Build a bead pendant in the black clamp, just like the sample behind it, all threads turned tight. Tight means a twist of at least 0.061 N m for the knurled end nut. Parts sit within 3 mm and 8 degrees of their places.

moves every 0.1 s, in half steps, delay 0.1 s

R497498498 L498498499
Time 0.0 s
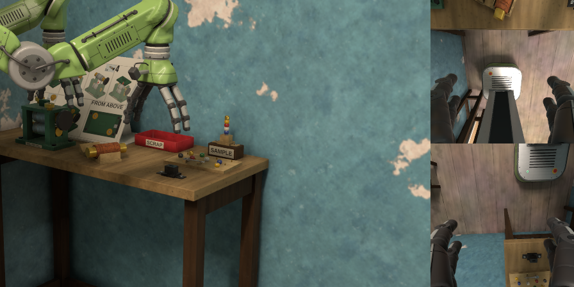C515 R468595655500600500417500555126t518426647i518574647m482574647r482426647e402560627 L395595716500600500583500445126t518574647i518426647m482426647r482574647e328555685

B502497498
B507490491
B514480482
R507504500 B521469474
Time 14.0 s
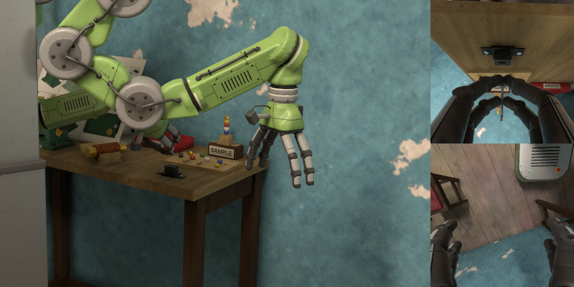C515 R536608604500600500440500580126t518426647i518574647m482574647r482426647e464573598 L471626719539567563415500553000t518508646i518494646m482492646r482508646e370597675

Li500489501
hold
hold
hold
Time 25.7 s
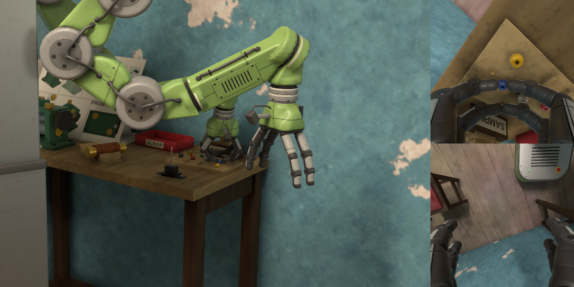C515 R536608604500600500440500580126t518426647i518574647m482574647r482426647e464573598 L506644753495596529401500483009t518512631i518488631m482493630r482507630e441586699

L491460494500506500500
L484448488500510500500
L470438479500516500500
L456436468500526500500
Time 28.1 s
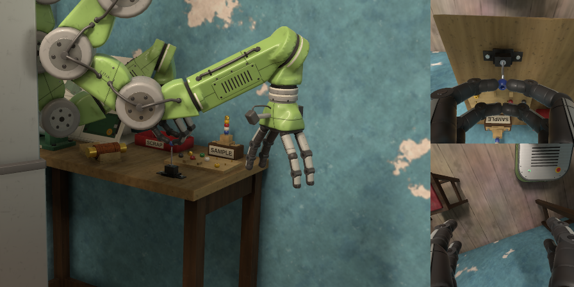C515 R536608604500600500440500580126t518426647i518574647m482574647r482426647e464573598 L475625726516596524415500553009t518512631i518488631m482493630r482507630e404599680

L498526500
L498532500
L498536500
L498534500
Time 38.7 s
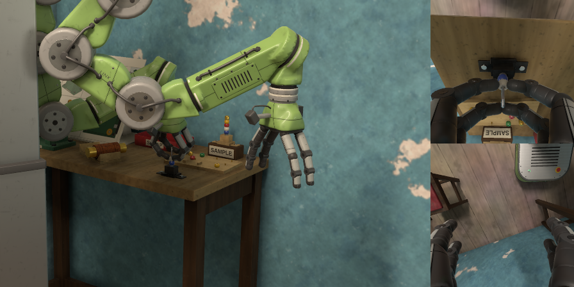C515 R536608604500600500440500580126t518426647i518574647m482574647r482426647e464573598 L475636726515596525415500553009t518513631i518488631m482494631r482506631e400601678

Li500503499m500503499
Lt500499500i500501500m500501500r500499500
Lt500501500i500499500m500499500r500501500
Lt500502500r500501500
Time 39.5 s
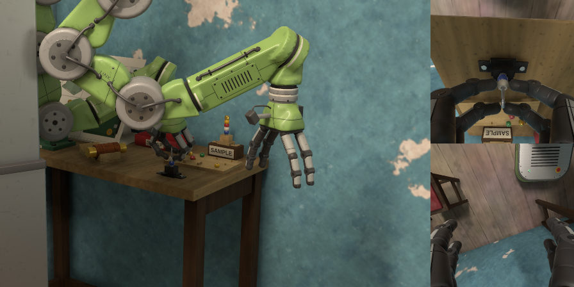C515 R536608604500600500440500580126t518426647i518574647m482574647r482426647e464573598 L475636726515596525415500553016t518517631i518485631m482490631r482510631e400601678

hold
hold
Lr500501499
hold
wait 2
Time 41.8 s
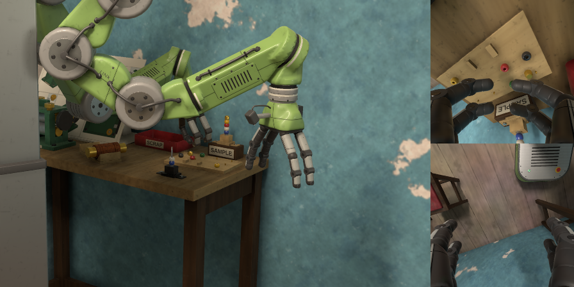C515 R536608604500600500440500580126t518426647i518574647m482574647r482426647e464573598 L491634759526596511459501591022t518519631i518481631m482482631r482519630e421594700

hold
hold
L497504497
L496510499
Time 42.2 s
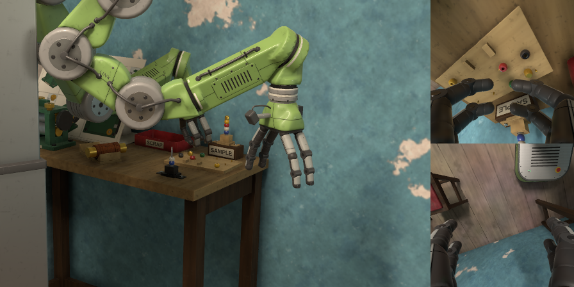C515 R536608604500600500440500580126t518426647i518574647m482574647r482426647e464573598 L491634760527596511461501592022t518519631i518481631m482482631r482519630e421594700

L496518499
R498498500 L497524497
L495528497
L495528497
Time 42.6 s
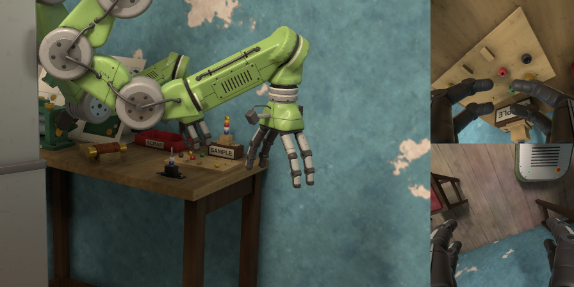C515 R536608604500600500440500580126t518426647i518574647m482574647r482426647e464573598 L491638759527596511461501592022t518519631i518481631m482482631r482519630e420594700

L496522499
L498516500
L498508500
L498504498
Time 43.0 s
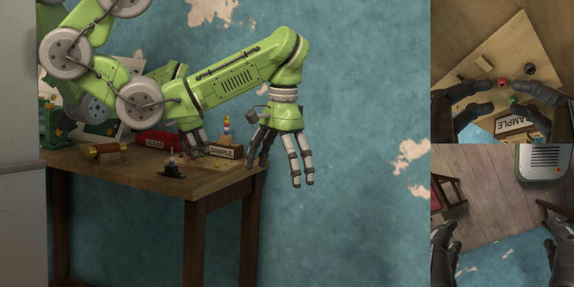C515 R536608604500600500440500580126t518426647i518574647m482574647r482426647e464573598 L490643759527596511461501592022t518519631i518481631m482482631r482519630e419595699

hold
hold
hold
Lt500494499i500506499m500506499r500495500
hold
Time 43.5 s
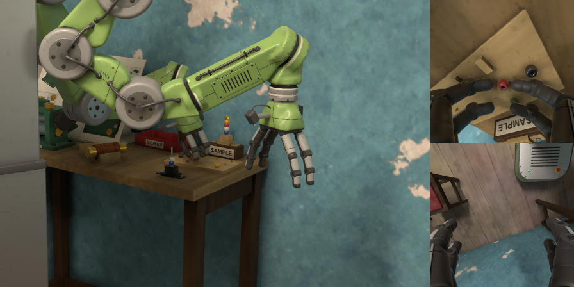C515 R536608604500600500440500580126t518426647i518574647m482574647r482426647e464573598 L490644759527596511461501592022t518519631i518481631m482482631r482519630e419595699

Lt500495500
Lt500497500i500505500m500505500r500495500
Lt500503500i500505500m500505500r500495500
Lt500503500r500495500
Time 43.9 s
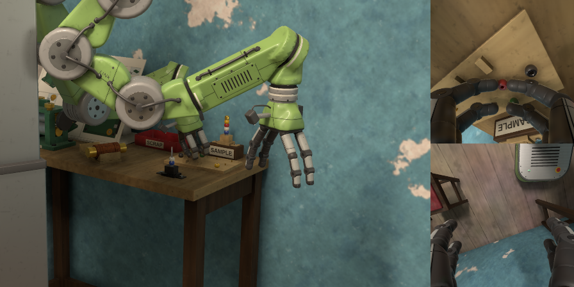C515 R536608604500600500440500580126t518426647i518574647m482574647r482426647e464573598 L490644759527596511461501592010t518513631i518487630m482488630r482514630e419595699

Li500499500m500505500r500495500
Lm500505500r500495500
Lr500495500
Lt500496499i500505499m500502499r500498499
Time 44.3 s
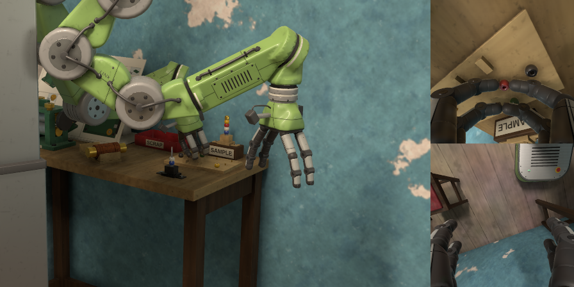C515 R536608604500600500440500580126t518426647i518574647m482574647r482426647e464573598 L490644759527596511461501592012t518516631i518488631m482493631r482508631e419595699

Lt500496500i500502500m500502500r500497500
Lt500494500i500505500r500497499
Lt500497499i500503498m500503498r500497498
Li500504497m500504497r500496497
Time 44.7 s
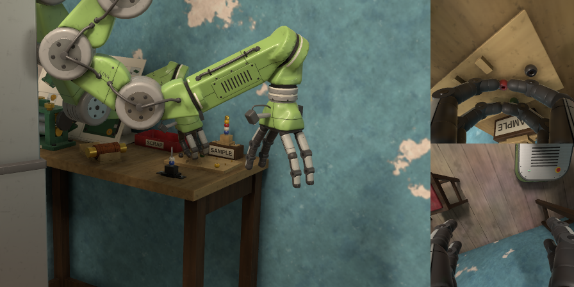C515 R536608604500600500440500580126t518426647i518574647m482574647r482426647e464573598 L490644759527596511461501592009t518513632i518488632m482493632r482507632e419595699

L500498500
L500494500
L498482498
L497468495500498500500
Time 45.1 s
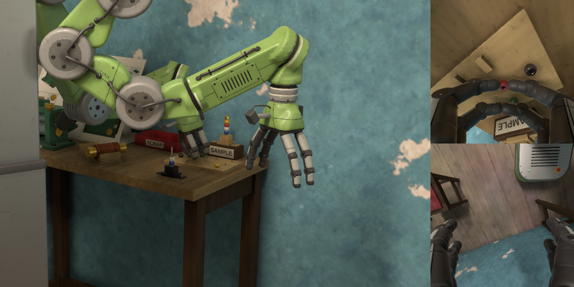C515 R536608604500600500440500580126t518426647i518574647m482574647r482426647e464573598 L490643759527596511461501592009t518514631i518489631m482494631r482506631e419595699

L492452488500490500500
L489438477502480500500
L480430459502464500500
L470428440500448500500
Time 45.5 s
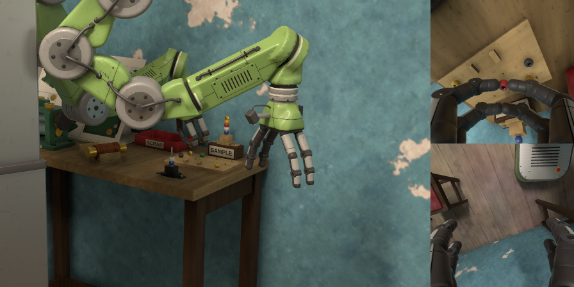C515 R536608604500600500440500580126t518426647i518574647m482574647r482426647e464573598 L489632756526595515452500587009t518514631i518489631m482494631r482506631e419595697

L463438424500442502500
L459456415500444502500
L458476411498454500500
L461496414498470500500
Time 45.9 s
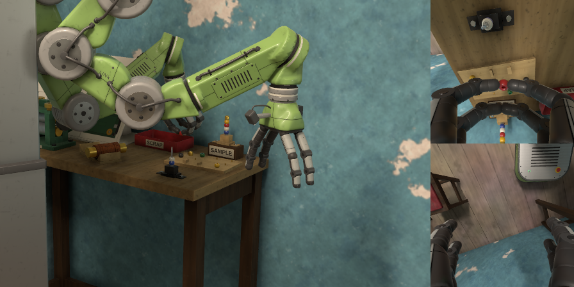C515 R536608604500600500440500580126t518426647i518574647m482574647r482426647e464573598 L482621743519595523424499565009t518514631i518489631m482494631r482506631e414597689

L469508428498484502500
L480512451
L488512473
L494506489
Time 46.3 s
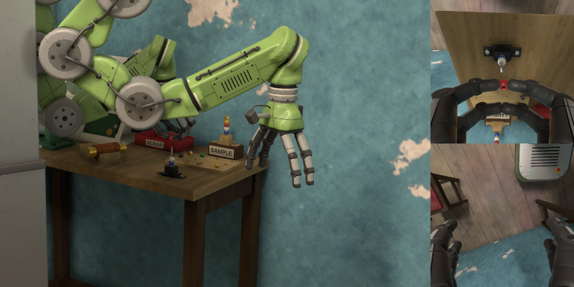C515 R536608604500600500440500580126t518426647i518574647m482574647r482426647e464573598 L476622728516595525415500553009t518514631i518489631m482494631r482506631e405599681

Lt500497498i500503499
L498500500
hold
L498500500i500504498m500504498r500496498
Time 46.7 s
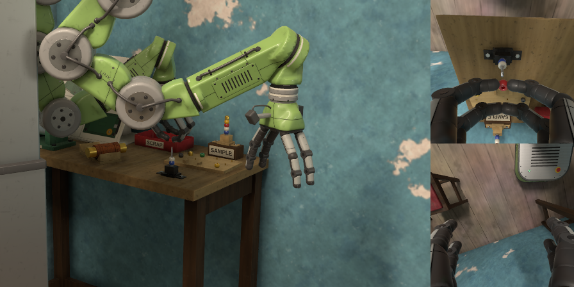C515 R536608604500600500440500580126t518426647i518574647m482574647r482426647e464573598 L475623726515596525415500553009t518513631i518488631m482494631r482506631e404599680

L498504500
L498508498
L500512498
L500514500
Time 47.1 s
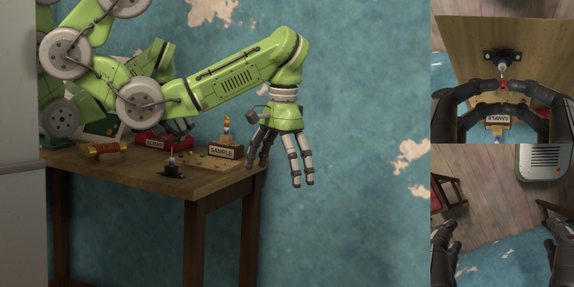C515 R536608604500600500440500580126t518426647i518574647m482574647r482426647e464573598 L475624726515596525415500553009t518513631i518488631m482494631r482506631e404599680

L498516500
L498520500
L498522500
L498524498
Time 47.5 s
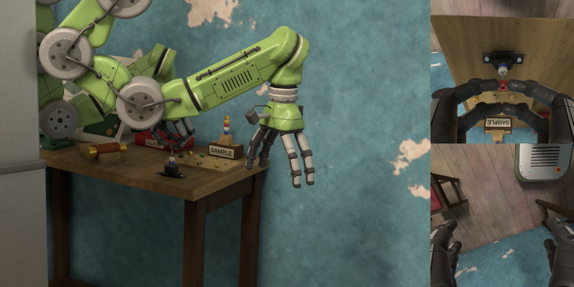C515 R536608604500600500440500580126t518426647i518574647m482574647r482426647e464573598 L475628726515596525415500553009t518513631i518488631m482494631r482506631e403600680

L498524498
L498518500
L498512500
hold
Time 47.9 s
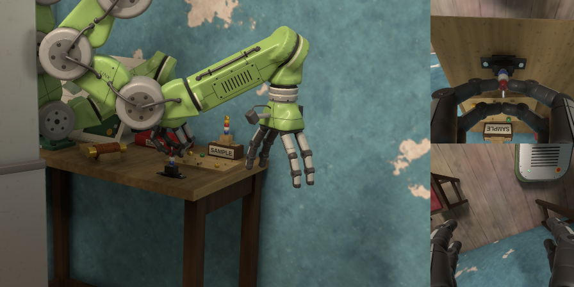C515 R536608604500600500440500580126t518426647i518574647m482574647r482426647e464573598 L475633726515596525415500553009t518513631i518488631m482494631r482506631e401600679

hold
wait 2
Lt500499499i500502499m500502499r500498499
Lt500500501i500501500m500501500r500499500
Lt500501500i500499500m500499500r500501500
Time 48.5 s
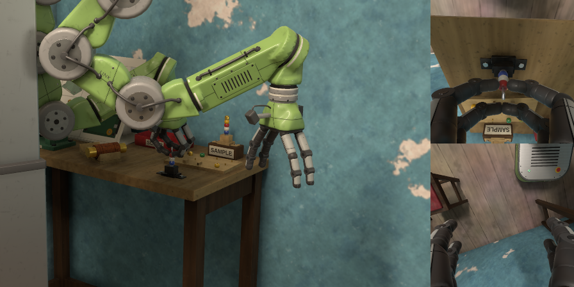C515 R536608604500600500440500580126t518426647i518574647m482574647r482426647e464573598 L475633726515596525415500553009t518513631i518488631m482494631r482506631e401600679

Lt500502500i500498500m500498500r500502500
Lt500503500i500497500m500498500r500502500
Lt500506500i500493500m500490500r500510500
Lm500489500r500511500
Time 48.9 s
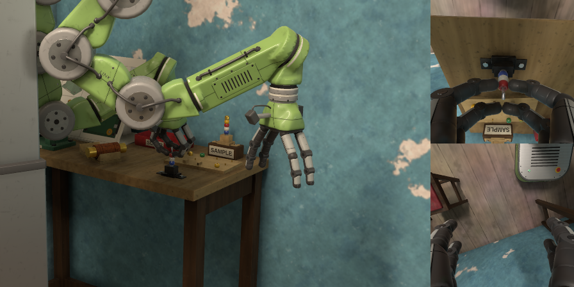C515 R536608604500600500440500580126t518426647i518574647m482574647r482426647e464573598 L475633726515596525415500553012t518515631i518487631m482492631r482508631e401600679

Lt500502499r500509499
hold
Lt500499500
hold
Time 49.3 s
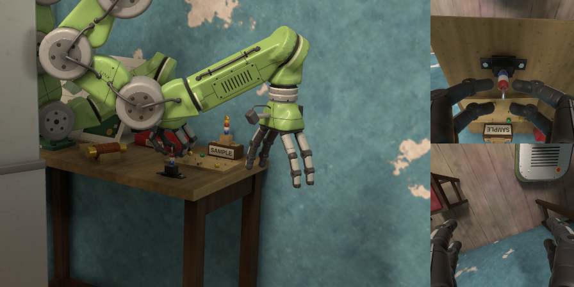C515 R536608604500600500440500580126t518426647i518574647m482574647r482426647e464573598 L475633726515596525415500553022t518519630i518481631m482481631r482519630e401600679

Lm500500499
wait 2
L498494500
L498488500
L500476500
L503462503
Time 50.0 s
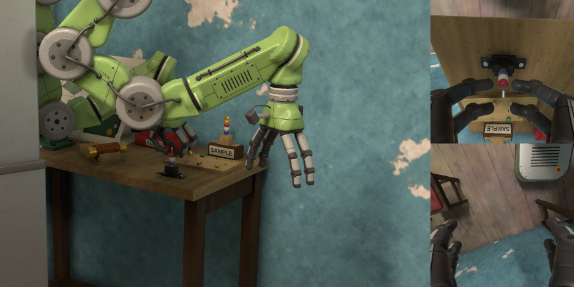C515 R536608604500600500440500580126t518426647i518574647m482574647r482426647e464573598 L475632726515596525415500553022t518519631i518481631m482481630r482519630e401600679

L514454509
L533452519
L553462530
L571482540
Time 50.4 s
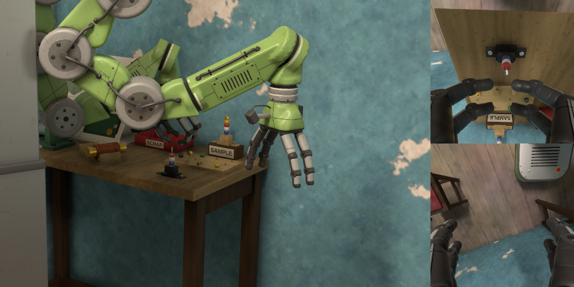C515 R536608604500600500440500580126t518426647i518574647m482574647r482426647e464573598 L479623728516596525415500553022t518519631i518481631m482481630r482519630e408598682

L582506545
L582528545
L575544541
L562552534
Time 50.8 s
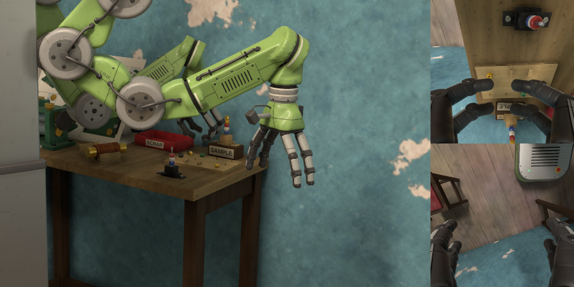C515 R536608604500600500440500580126t518426647i518574647m482574647r482426647e464573598 L496624737515596524415499553022t518519631i518481631m482481630r482519630e424595690

L546546524
L527534516
L512520509
L503508503
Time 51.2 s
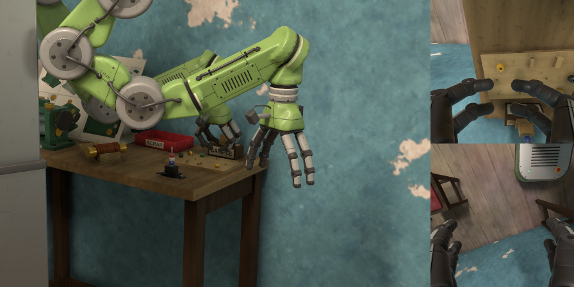C515 R536608604500600500440500580126t518426647i518574647m482574647r482426647e464573598 L506633743514596524415499553022t518519631i518481631m482481630r482519630e431592694

hold
L498500498
hold
L498502500
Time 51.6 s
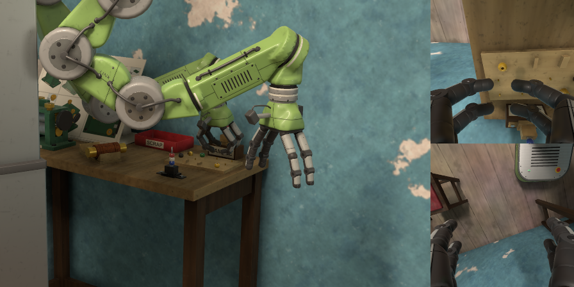C515 R536608604500600500440500580126t518426647i518574647m482574647r482426647e464573598 L507635744515596525415500553022t518519631i518481631m482481630r482519630e431592694

L496506499
L497514497
L495522495
L495526495
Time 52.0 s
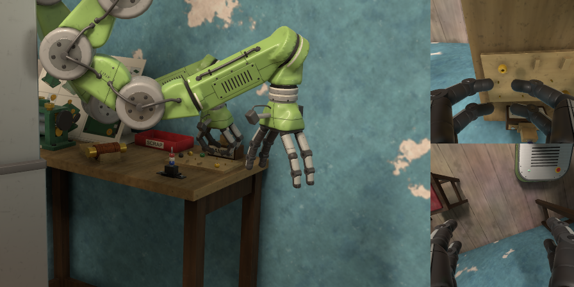C515 R536608604500600500440500580126t518426647i518574647m482574647r482426647e464573598 L507636743515596525415500553022t518519631i518481631m482481630r482519630e430592694

L497526495
L498524498
L498518500
L498512500
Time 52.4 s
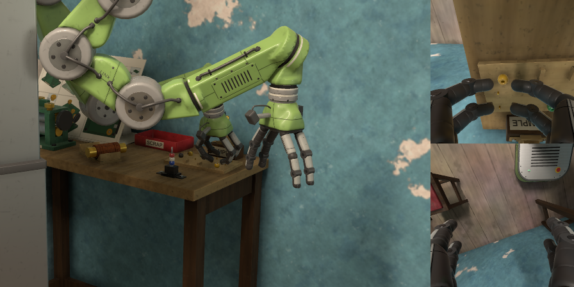C515 R536608604500600500440500580126t518426647i518574647m482574647r482426647e464573598 L507642743515596525415500553022t518519631i518481631m482481630r482519630e429593693

L498506500
L498504500
hold
hold
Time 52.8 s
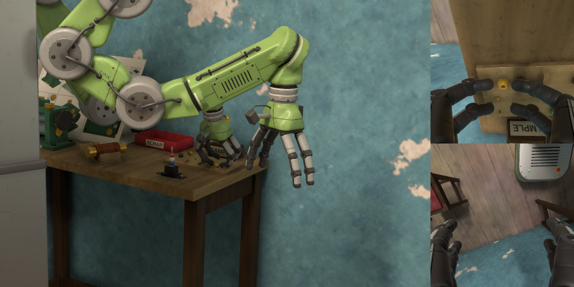C515 R536608604500600500440500580126t518426647i518574647m482574647r482426647e464573598 L507644743515596525415500553022t518519631i518481631m482481630r482519630e429593693

hold
Lt500495500i500506499m500505500r500495500
hold
Lt500496500r500495500
Lt500497500i500505500m500505500r500495500
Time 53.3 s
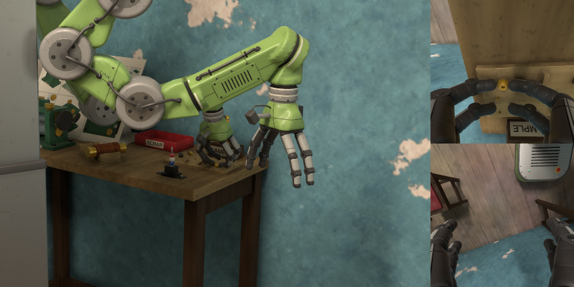C515 R536608604500600500440500580126t518426647i518574647m482574647r482426647e464573598 L507644743515596525415500553013t518514631i518486630m482485630r482515630e429593693

Lt500497500i500505500m500505500r500495500
Lt500502500i500500501m500505500r500495500
Li500499499m500505500r500495500
Li500499499m500505500r500495500
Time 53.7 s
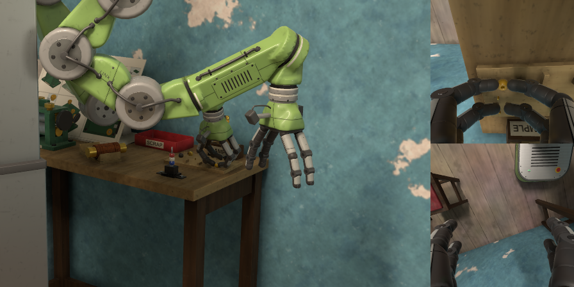C515 R536608604500600500440500580126t518426647i518574647m482574647r482426647e464573598 L507644742515596525415500553011t518514631i518487631m482491630r482510630e429593693

Lm500505500r500495500
Lt500497499i500504499m500502499r500498499
Lt500496500i500502501m500502500r500498500
Lt500494500i500505500r500497499
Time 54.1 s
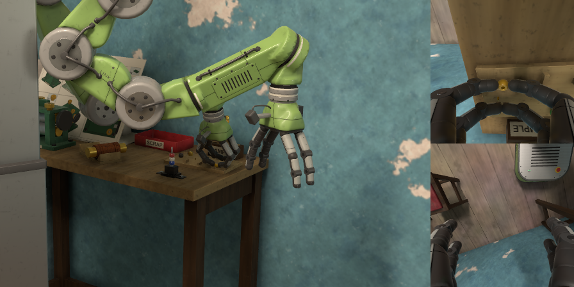C515 R536608604500600500440500580126t518426647i518574647m482574647r482426647e464573598 L507644743515596525415500553010t518514630i518488630m482494631r482507631e429593693

Lt500498499i500502498m500503498r500497498
Li500504497m500504497r500496497
L498498500
L498492500
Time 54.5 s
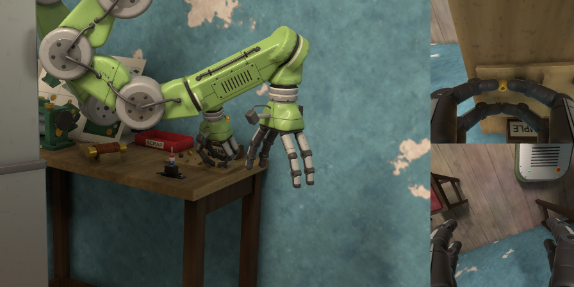C515 R536608604500600500440500580126t518426647i518574647m482574647r482426647e464573598 L507644743515596525415500553009t518513631i518488630m482494631r482506631e429593693

L496482499
L496470499
L489454495
L478438489
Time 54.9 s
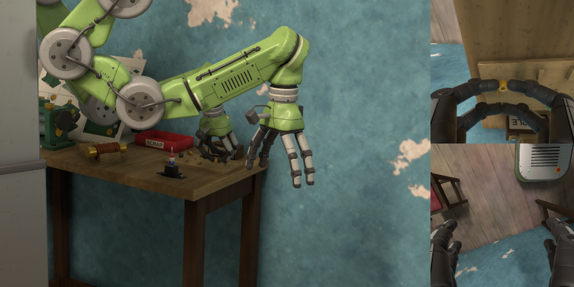C515 R536608604500600500440500580126t518426647i518574647m482574647r482426647e464573598 L507640742516596525415500553009t518513631i518488630m482494631r482506631e429593693

L460430479
L441428471
L426438463
L415454457
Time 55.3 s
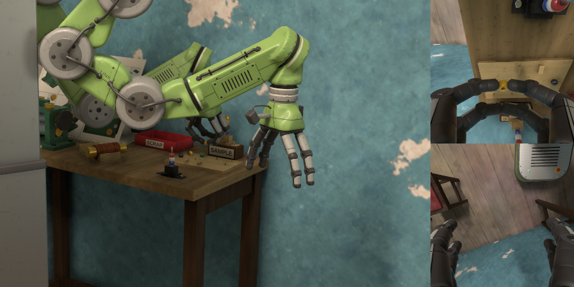C515 R536608604500600500440500580126t518426647i518574647m482574647r482426647e464573598 L497625738516595525416500554009t518513631i518488630m482494631r482506631e424594690

L412474454
L417494457
L432506467
L454512478
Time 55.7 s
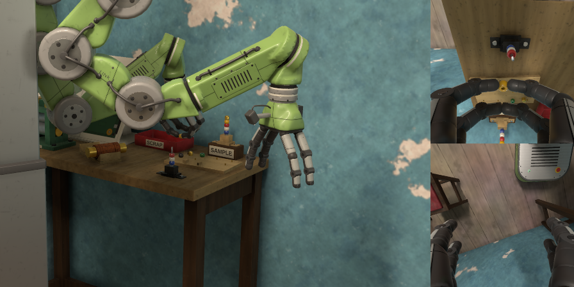C515 R536608604500600500440500580126t518426647i518574647m482574647r482426647e464573598 L482621730516595525416500554009t518513631i518488630m482494631r482506631e411598684

L474510488
L489506494
hold
hold
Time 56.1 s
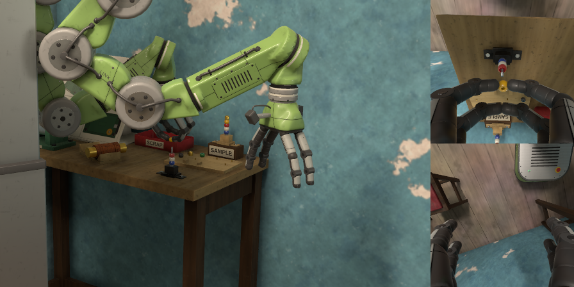C515 R536608604500600500440500580126t518426647i518574647m482574647r482426647e464573598 L475622726516596525415500553009t518513631i518488630m482494631r482506631e404599680

hold
L496502499
L496506499
L498510500
L500512500
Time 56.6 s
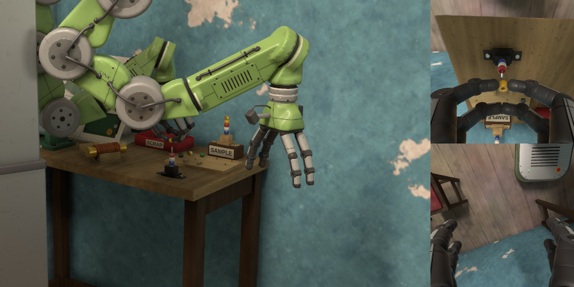C515 R536608604500600500440500580126t518426647i518574647m482574647r482426647e464573598 L475623726515596525415500553009t518513631i518488630m482494631r482506631e404599680

L498514498
L498516498
L498516498
L498516500
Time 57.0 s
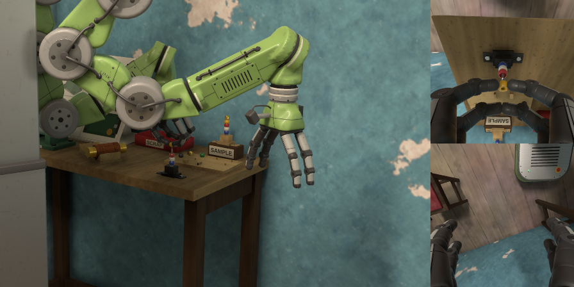C515 R536608604500600500440500580126t518426647i518574647m482574647r482426647e464573598 L475626726515596525415500553009t518513631i518488630m482494631r482506631e403599680

L498514500
L496514499
L498510500
L498506500
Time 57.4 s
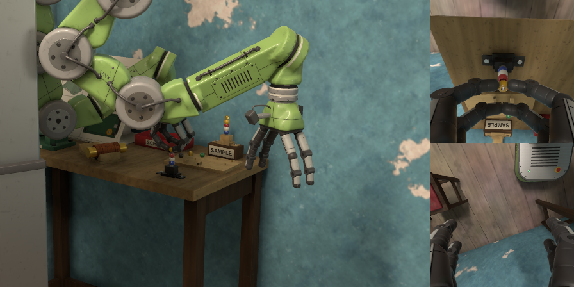C515 R536608604500600500440500580126t518426647i518574647m482574647r482426647e464573598 L475629726515596525415500553009t518513631i518488630m482494631r482506631e402600679

hold
hold
hold
Li500502500m500503499r500497499
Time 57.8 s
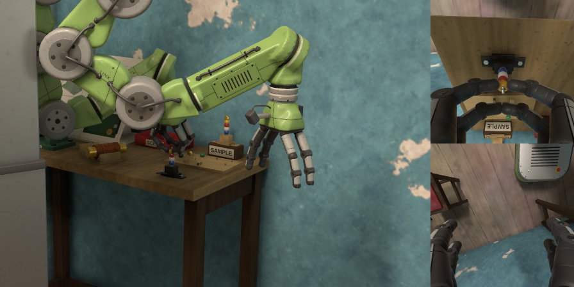C515 R536608604500600500440500580126t518426647i518574647m482574647r482426647e464573598 L475631726515596525415500553009t518513631i518488630m482494631r482506631e402600679

Lt500499500i500501500m500501500r500499500
Lt500501500i500499500m500499500r500501500
Lt500502500
Lt500503500i500497500m500498500r500502500
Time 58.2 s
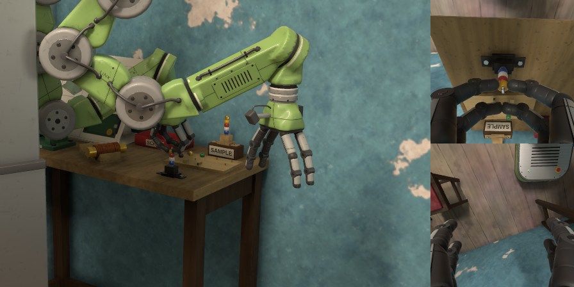C515 R536608604500600500440500580126t518426647i518574647m482574647r482426647e464573598 L475631726515596525415500553009t518513631i518488631m482493631r482507631e402600679

Lt500505500i500494500m500491500r500509500
Lt500505500i500493500m500489500r500511500
Lt500502500i500496500
hold
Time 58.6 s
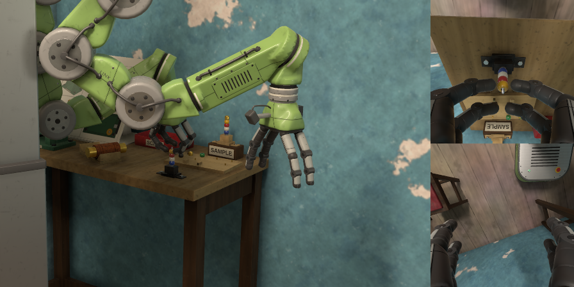C515 R536608604500600500440500580126t518426647i518574647m482574647r482426647e464573598 L475631726515596525415500553018t518518631i518484630m482488631r482512631e402600679

hold
hold
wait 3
L498496500
L498490500
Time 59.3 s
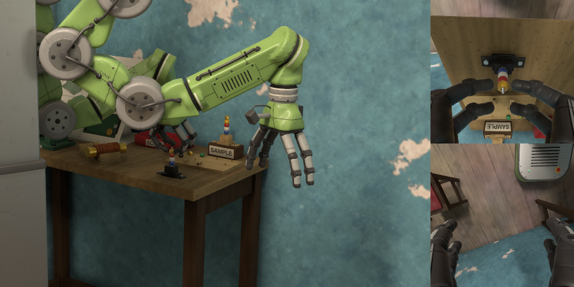C515 R536608604500600500440500580126t518426647i518574647m482574647r482426647e464573598 L475631726515596525415500553021t518519631i518481631m482482631r482519631e402600679

L498484502
L500474510498502502500
L504466521495504503500
L511470535493516505500
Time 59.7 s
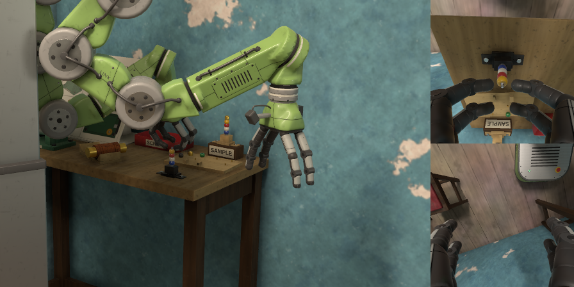C515 R536608604500600500440500580126t518426647i518574647m482574647r482426647e464573598 L475628726515596524416500554021t518519631i518481631m482482631r482519631e403599680

L515478544490532508500
L516490549490550510500
L518498547492564510500
L516504540494572509500
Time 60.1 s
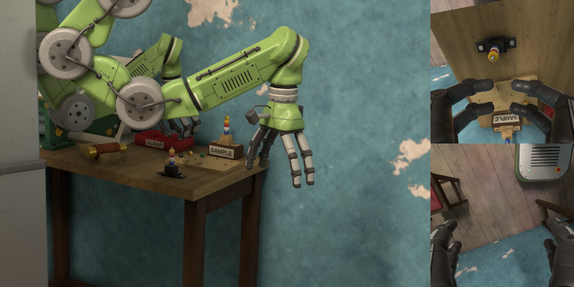C515 R536608604500600500440500580126t518426647i518574647m482574647r482426647e464573598 L479623735514598514430500571021t518519631i518481631m482482631r482519631e413596688

L515504534496576507500
L514506532498576508500
L511508533499576506500
L509510533499578504500
